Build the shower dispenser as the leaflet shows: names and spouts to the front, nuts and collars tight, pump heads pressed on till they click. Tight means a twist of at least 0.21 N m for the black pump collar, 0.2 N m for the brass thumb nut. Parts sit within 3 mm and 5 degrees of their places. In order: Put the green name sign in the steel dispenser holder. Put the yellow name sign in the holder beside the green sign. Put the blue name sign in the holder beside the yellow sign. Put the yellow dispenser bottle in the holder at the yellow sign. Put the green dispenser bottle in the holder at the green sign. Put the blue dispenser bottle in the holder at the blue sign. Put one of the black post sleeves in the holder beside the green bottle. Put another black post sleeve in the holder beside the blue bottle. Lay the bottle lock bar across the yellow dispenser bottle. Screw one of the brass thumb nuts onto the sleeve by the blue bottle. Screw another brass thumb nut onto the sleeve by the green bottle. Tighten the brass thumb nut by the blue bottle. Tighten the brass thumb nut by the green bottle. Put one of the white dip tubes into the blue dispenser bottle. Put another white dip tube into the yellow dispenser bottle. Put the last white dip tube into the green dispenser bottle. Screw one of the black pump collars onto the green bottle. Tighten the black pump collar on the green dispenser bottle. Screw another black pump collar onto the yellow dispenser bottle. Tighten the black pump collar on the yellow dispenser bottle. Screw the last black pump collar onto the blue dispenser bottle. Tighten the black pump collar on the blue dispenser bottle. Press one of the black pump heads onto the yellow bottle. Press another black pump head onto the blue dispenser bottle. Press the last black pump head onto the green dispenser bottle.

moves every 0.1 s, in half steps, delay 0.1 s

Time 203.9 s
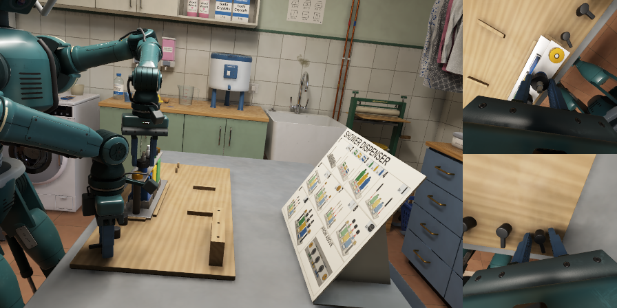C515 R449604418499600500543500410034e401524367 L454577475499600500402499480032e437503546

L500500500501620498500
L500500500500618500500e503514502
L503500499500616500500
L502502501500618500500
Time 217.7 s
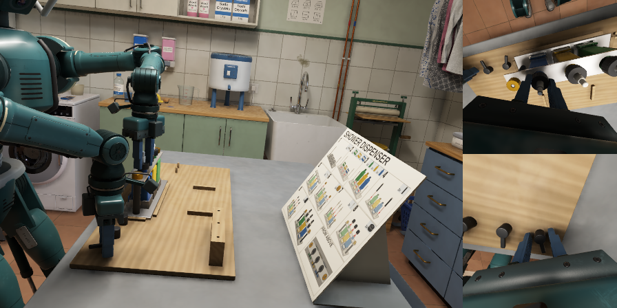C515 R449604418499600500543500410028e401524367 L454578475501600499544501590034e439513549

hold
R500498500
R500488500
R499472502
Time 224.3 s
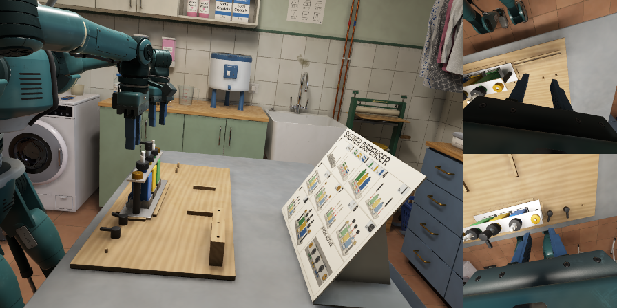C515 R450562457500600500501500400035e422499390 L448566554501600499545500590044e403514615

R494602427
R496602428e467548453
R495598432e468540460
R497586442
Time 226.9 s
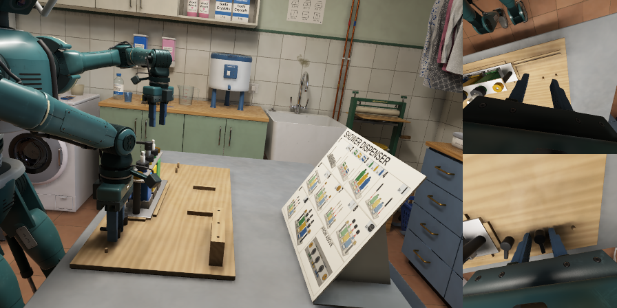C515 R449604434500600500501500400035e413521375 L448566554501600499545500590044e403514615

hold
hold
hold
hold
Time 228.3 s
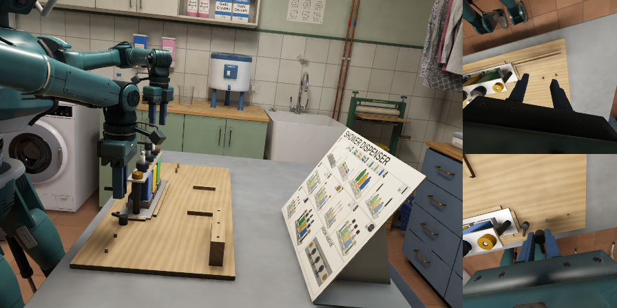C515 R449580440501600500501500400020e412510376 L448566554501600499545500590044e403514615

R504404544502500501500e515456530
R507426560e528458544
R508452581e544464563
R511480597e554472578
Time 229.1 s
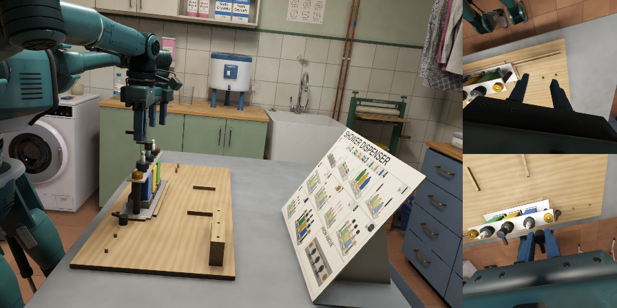C515 R452558471499600499502499400020e427496400 L448566554501600499545500590044e403514615

R501530514
R501520503
hold
R500502500
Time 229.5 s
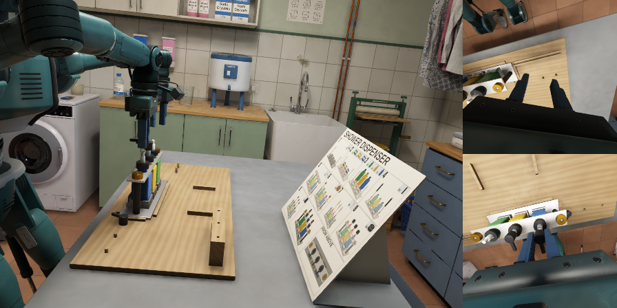C515 R453564476500600500502500400020e431499405 L448566554501600499545500589044e403514615

hold
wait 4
R500502500500502500500
R500508500
R500512500
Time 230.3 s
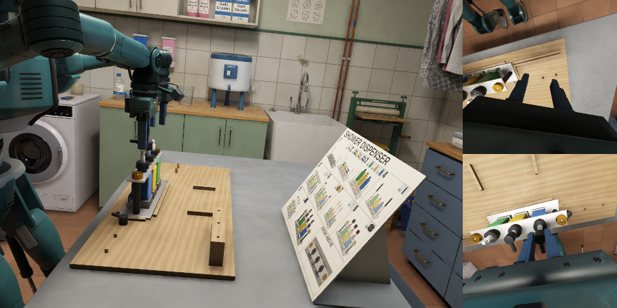C515 R453564476500600500501500400020e431499405 L448566554501600499545500590044e403514615

R500514500
R500518500
R500520500
R498522499499502502500
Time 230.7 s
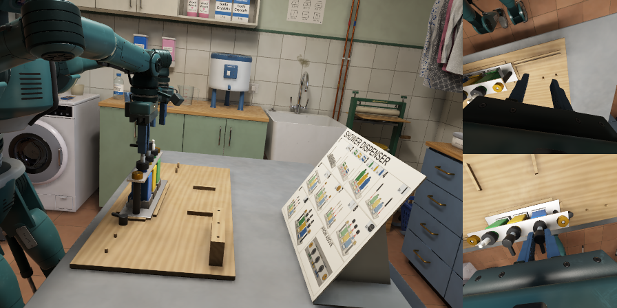C515 R453567476500600500501500400020e431500405 L448566554501600499545500590044e403514615

R498520499
hold
R500512500
R500502500
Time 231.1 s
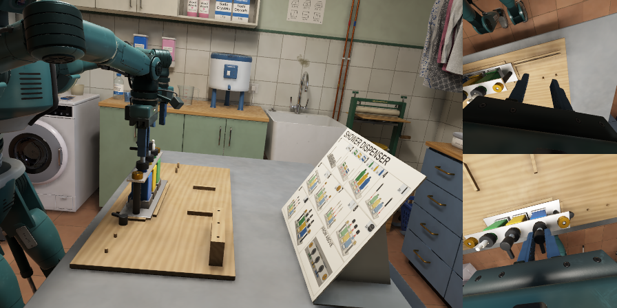C515 R453569476500600500500500400020e432501405 L448566554501600499545500590044e403514615

R498498499
hold
R500498500
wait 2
R500498500500500500512
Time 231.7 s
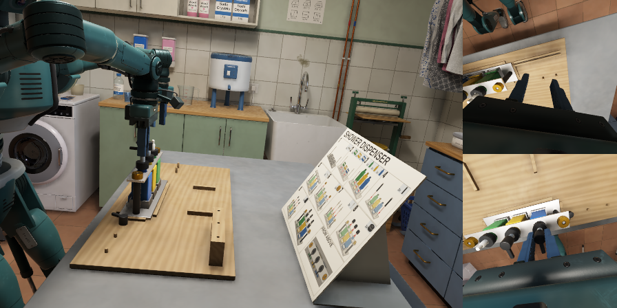C515 R453569476499600500500500400020e432501405 L448566554501600499545500590044e403514615

hold
hold
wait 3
R500498500
R500490500
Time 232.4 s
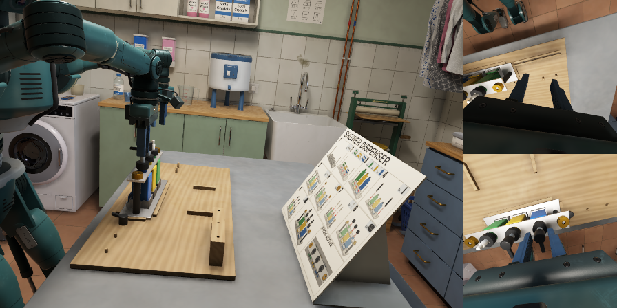C515 R453568476499600500500500400032e432501405 L448566554501600499545500590044e403514615

R500478500
R500452500
R500430496501502503500e484466495
R501426478501514510500
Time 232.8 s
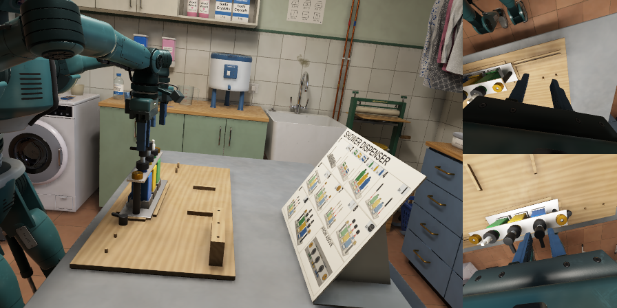C515 R453563476499600500500500400032e431499405 L448566554501600499545500590044e403514615

R503434455502530517500
R505458424505550531500
R508480403511564541500
R511498395517572542500
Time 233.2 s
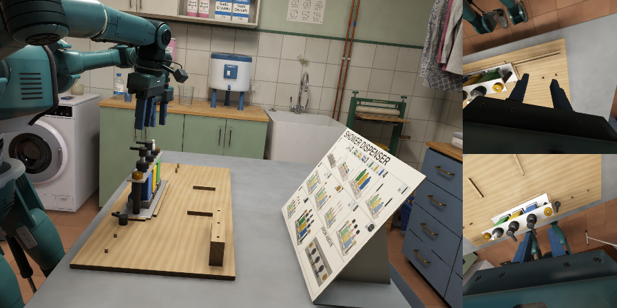C515 R453549467486599504479501402032e425495398 L448566554501600499545500590044e403514615

R509506401520570537500
R503528428520556530500
R497554457514540520500
R488586488507522511500e485534475
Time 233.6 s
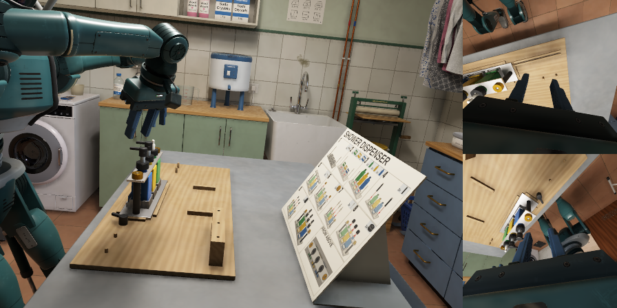C515 R455550447467590530435501424032e416505381 L448566554501600499545500590044e403514615

R481606512
R478616522
R478614522
R480606518
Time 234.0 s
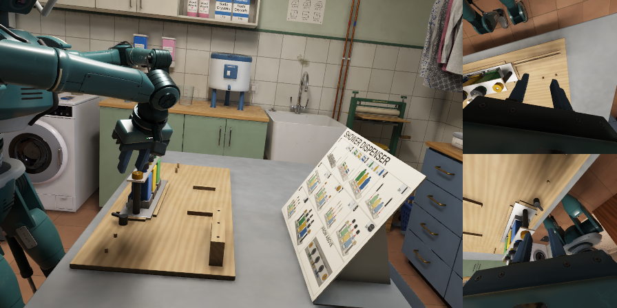C515 R452572447466587536427500431032e415513378 L448566554501600499545500590044e403514615

R483596518
R488568512
R493540505
R497516501
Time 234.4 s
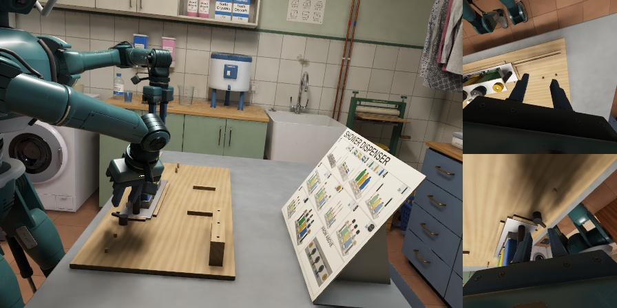C515 R448592451466587536427500431032e418521379 L448566554501600499545500590044e403514615

R500504500
hold
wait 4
R502508501500498500496
R502518501500496500500
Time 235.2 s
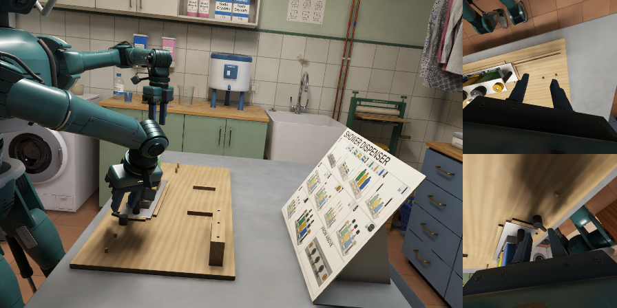C515 R448594451466587536427500431032e418522379 L448566554501600499545500590044e403514615

R500528500500496500500
R501532498500496500500
R500528500
R500520500
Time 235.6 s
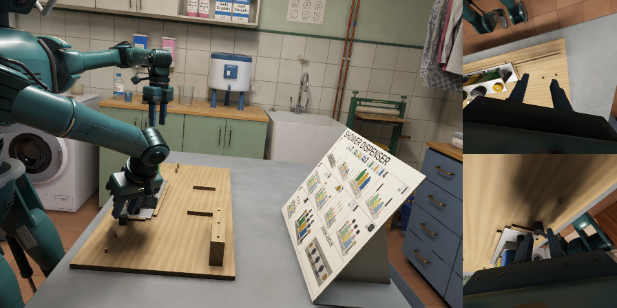C515 R448600451465587535429500429028e420524381 L448566554501600499545500590044e403514615

R500510500
R500504500
hold
hold
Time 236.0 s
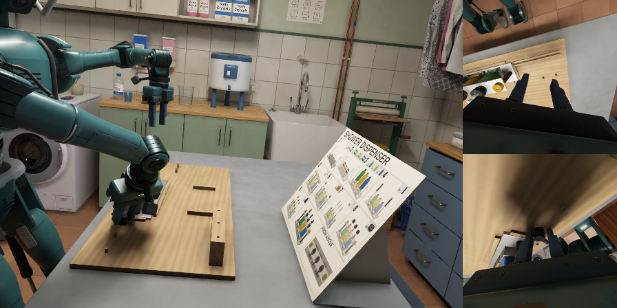C515 R448602451465587535430500429028e420526381 L448566554501600499545500590044e403514615

R500500500500500500472
hold
hold
hold
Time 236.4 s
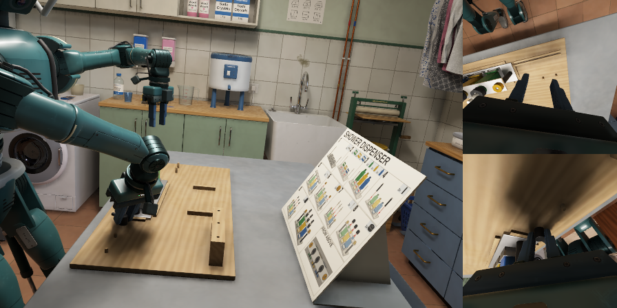C515 R448602451465587535430500429019e420526381 L448566554501600499545500590044e403514615

R500498500
R500488500
R500474500e497480498
R500448500
R500420500
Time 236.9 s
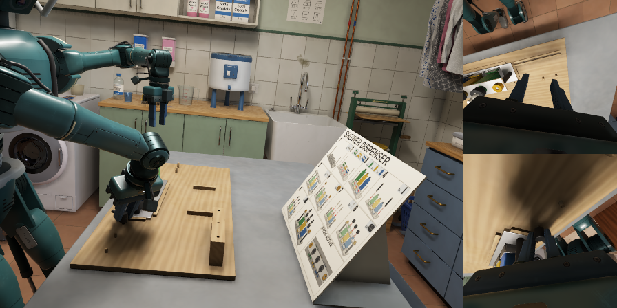C515 R448600451465587535430500429019e420524381 L448566554501600499545500590044e403514615

R500398500
R500388500
R500382500500500500500
R500384504
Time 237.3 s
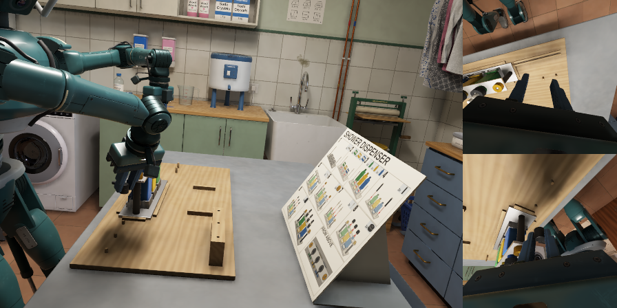C515 R448579451465587535430500429019e416515379 L448566554501600499545500590044e403514615

R501396519500496500500e502456513
R501418538499490502500e520460530
R505450568501484503500e541470552
R507476595502480501500
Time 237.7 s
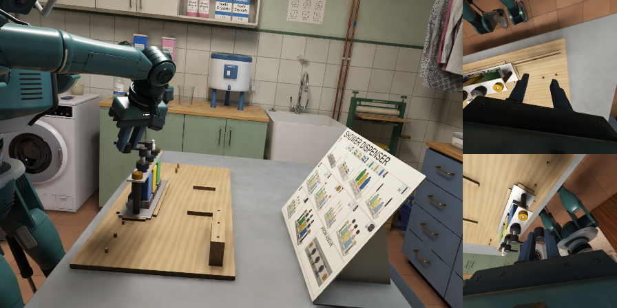C515 R448557455464587533432500427019e417506381 L448566554501600499545500590044e403514615

R508494609500478500500
R508500616500476500500
R507500618503476499500
R508502616503476499500
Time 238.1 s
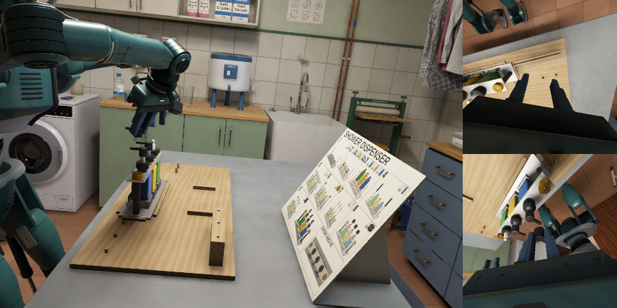C515 R449554477458587526446499416019e430503400 L448566554501600499545500590044e403514615

R509504612501476498500
R506510608500476500500
R506524585500482500500
R506536557501490498500
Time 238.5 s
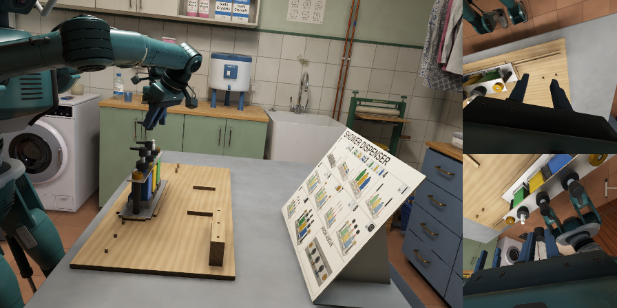C515 R451554502453586519462500407019e439505426 L448566554501600499545500590044e403514615

R504534528501496498500
R502526508501498498500
R502514501
R501504498
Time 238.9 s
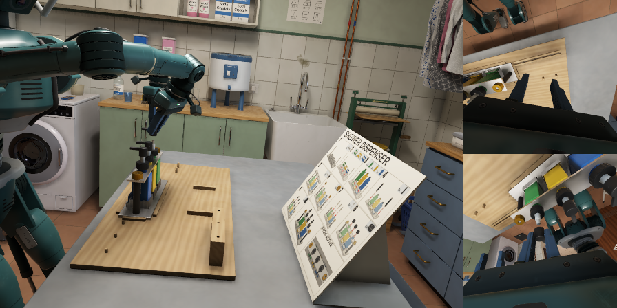C515 R451561510453587517467500406019e440509435 L448566554501600499545500590044e403514615

hold
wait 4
R500504500
R501508498
R501514498
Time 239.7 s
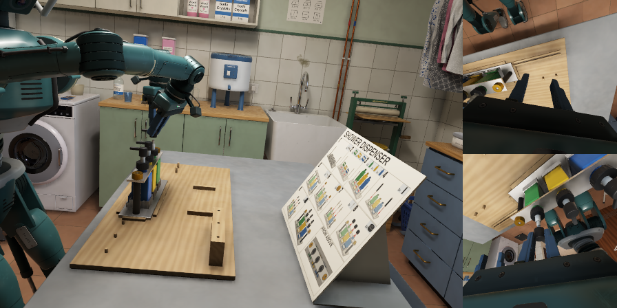C515 R451562510453587517467501406019e440510435 L448566554501600499545500590044e403514615

R500516500500498500500
R500518500
R500518500
R500522500
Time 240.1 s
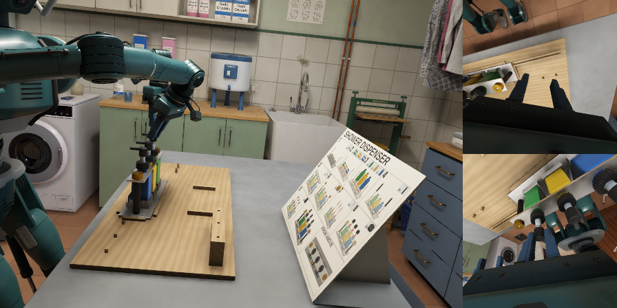C515 R451565510453587517468501405019e441511435 L448566554501600499545500590044e403514615

R500522500
hold
R500512500
R500504500
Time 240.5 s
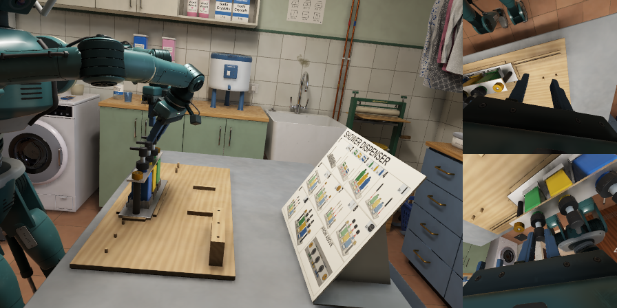C515 R452567510453586517468501405019e441512435 L448566554501600499545500590044e403514615

R500500500
R500498500
hold
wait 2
R500500500500500500513
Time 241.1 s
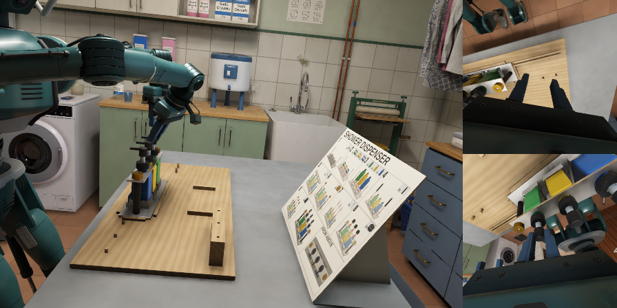C515 R452567510453587516468500405019e441512435 L448566554501600499545500590044e403514615

hold
hold
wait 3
R500498500
R500488500e497486501
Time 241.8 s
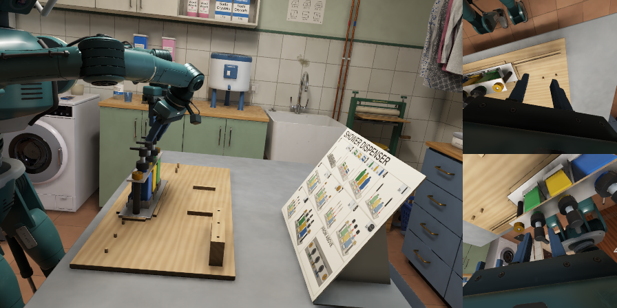C515 R452567510453587516468500405032e441512435 L448566554501600499545500590044e403514615

R500476500
R499452497
R498432487499500497500
R500434461496500491500
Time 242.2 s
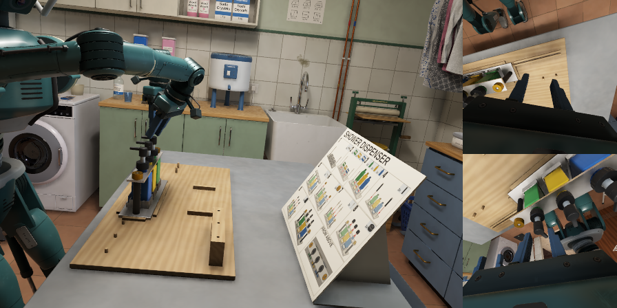C515 R451561509453587516468501405032e440508435 L448566554501600499545500590044e403514615

R499446430494500483500
R499468400491500476500
R498486381489500471500
R498494373489500468500
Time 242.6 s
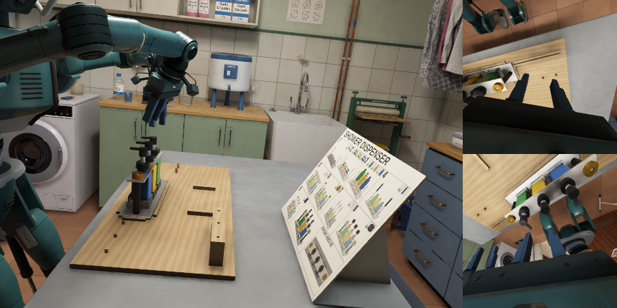C515 R451550495464593513468500405032e436498422 L448566554501600499545500590044e403514615

R499494372487500467500
R498494376488500470500
R498496388488500472500
R500498417491500481500e450492438
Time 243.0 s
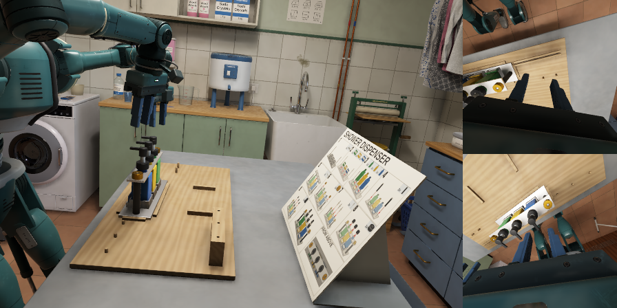C515 R451548468488599505467501406032e424493398 L448566554501600499545500590044e403514615

R501498447494500487500
R501498475
hold
hold
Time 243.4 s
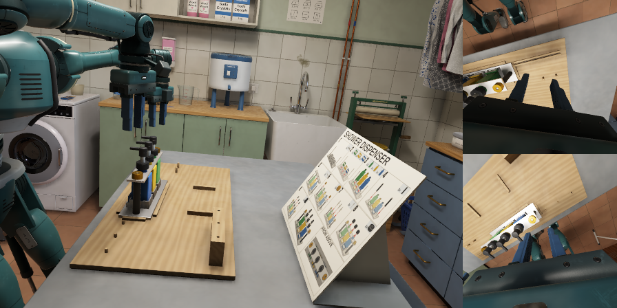C515 R451548455500600500467500406032e416492388 L448566554501600499545500590044e403514615

hold
hold
hold
hold
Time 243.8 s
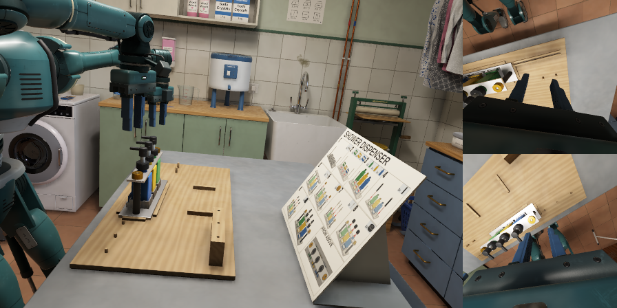C515 R451548455499600500467500406032e416492388 L448566554501600499545500590044e403514615

hold
hold
hold
hold
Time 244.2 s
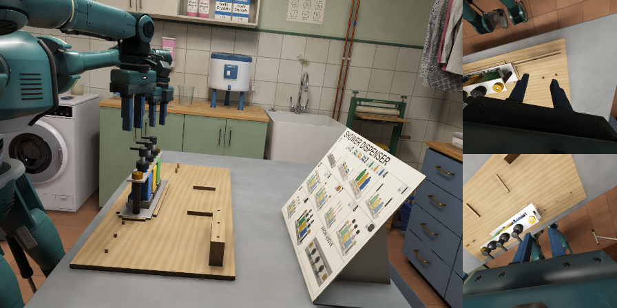C515 R451548455499600500467500406032e416492388 L448566554501600499545500590044e403514615

done
